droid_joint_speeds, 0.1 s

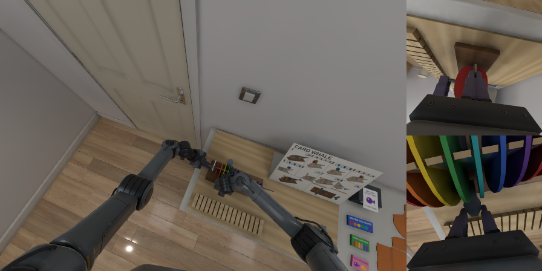R joints 16 20 -59 79 -51 -59 -60, 306 -84 98, 0 1 -100, -25 -97 -1, 32. L joints 28 -1 -11 27 -60 -38 -48, 421 6 112, -16 -62 -77, 97 -24 0, 4. Torso joints 772. Base. Camera 218 8 1041, 39 5 -92, 13 -99 0

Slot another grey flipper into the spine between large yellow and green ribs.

[-0.01, 0.00, 0.00, 0.01, 0.00, 0.00, 0.00, 0.53, -0.02, 0.00, 0.00, 0.03, -0.01, 0.00, 0.02, 1.00, 0.000, 0.000, 0.000, 0.00]
